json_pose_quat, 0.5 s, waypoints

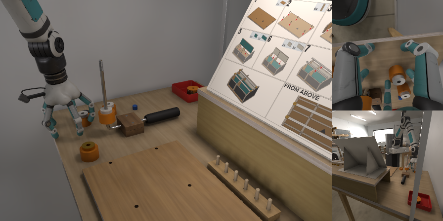R 553 9 27, 12 -3 -99, 96 -23 12, 103, tips 0 -60 147, 57 -19 146, 35 48 146, -35 48 146, -57 -19 146. Base. Camera -80 -498 455, 85 27 -45, 30 -96 0
{"arm": {"position": [0.553, 0.009, 0.027], "rotation": [0.048, 0.785, 0.617, 0.037], "gripper": 0.103, "thumb": [0.000, -0.060, 0.147], "index": [0.057, -0.019, 0.146], "middle": [0.035, 0.048, 0.146], "ring": [-0.035, 0.048, 0.146], "little": [-0.057, -0.019, 0.146]}, "base": [0.000, 0.000, 0.000]}

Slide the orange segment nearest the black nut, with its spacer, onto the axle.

{"arm": {"position": [0.558, 0.008, 0.025], "rotation": [0.049, 0.785, 0.617, 0.038], "gripper": 0.090, "thumb": [0.000, -0.052, 0.147], "index": [0.049, -0.015, 0.146], "middle": [0.030, 0.042, 0.146], "ring": [-0.030, 0.041, 0.146], "little": [-0.049, -0.016, 0.146]}}
